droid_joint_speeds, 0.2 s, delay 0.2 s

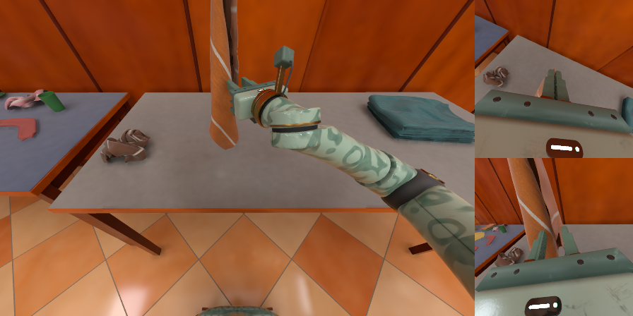R joints 77 25 -60 122 23 -77 80, 615 -2 1047, 90 44 -4, 44 -90 -1, 30. L joints 157 -2 -99 56 121 -110 103, 627 24 1299, 80 21 -56, 26 -97 0, 2. Torso joints 186. Base. Head 0 48. Camera 217 0 1215, 67 0 -74, 0 -100 0

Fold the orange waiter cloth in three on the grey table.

[0.00, 0.00, 0.00, -0.01, 0.00, 0.01, 0.00, 0.73, 0.00, 0.00, 0.00, 0.00, 0.00, 0.00, 0.00, 1.00, 0.000, 0.000, 0.000, 0.00, 0.00, 0.00]
